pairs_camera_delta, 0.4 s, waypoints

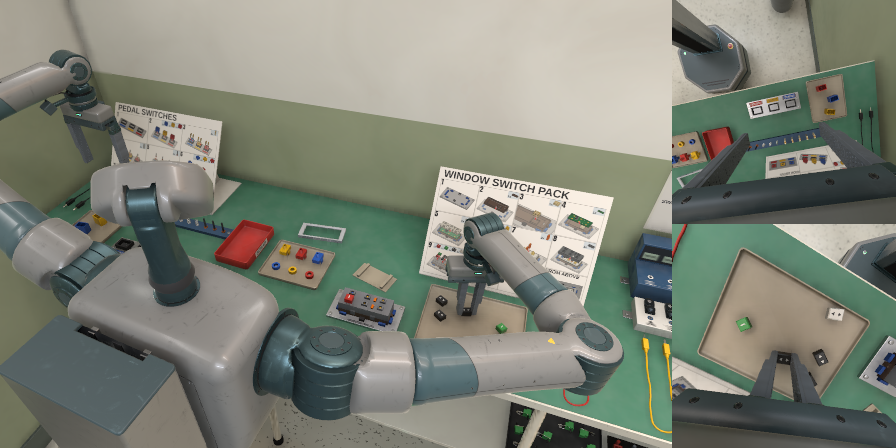R 330 214 1236, 3 77 64, -100 1 3, 24. L -607 -162 1295, 3 77 64, -91 -25 34, 128. Base. Camera 992, -3 -77 -64

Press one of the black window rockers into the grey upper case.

R: position x=-39 y=-47 z=-34 rotation rx=+0.2 ry=+2.8 rz=+2.3 grip=-9 | L: position x=+0 y=+0 z=+0 rotation rx=+0.1 ry=+0.0 rz=+0.0 | base forward=+0 left=+0 turn_left=+0.0
